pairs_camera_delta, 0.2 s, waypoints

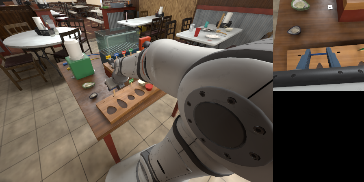R -136 -21 608, -39 32 86, 73 -46 50, 39. Base. Camera 498, 0 -74 -68

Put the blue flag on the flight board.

position x=-5 y=+1 z=+2 grip=-3
